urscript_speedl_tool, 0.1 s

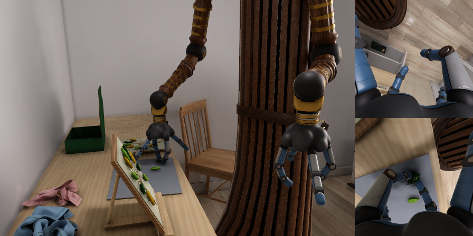R -93 519 1356, 0 100 0, 54 0 -84, 21, tips 0 -21 179, 146 0 158, 0 20 179, -146 0 157. L 357 401 824, 0 100 0, 99 0 -10, 56, tips 0 38 179, 146 0 157, 0 -38 179, -146 0 158. Base. Camera 545, -1 23 97, 100 3 0

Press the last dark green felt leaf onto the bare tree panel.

speedl(in_tool([0.000, 0.000, 0.000, 0.00, 0.00, 0.00]), a=5) # right
rq_move(250) # right
set_thumb([0.000, 0.012, 0.000]) # right
set_index([0.000, 0.000, 0.000]) # right
set_middle([0.000, -0.015, -0.001]) # right
set_ring([0.000, 0.000, 0.000]) # right
speedl(in_tool([0.000, 0.000, 0.000, 0.00, 0.00, 0.00]), a=5) # left
rq_move(183) # left
set_thumb([0.000, 0.000, 0.000]) # left
set_index([0.000, 0.000, 0.000]) # left
set_middle([0.000, 0.000, 0.000]) # left
set_ring([0.000, 0.000, 0.000]) # left
set_base([0.000, 0.000, 0.00])
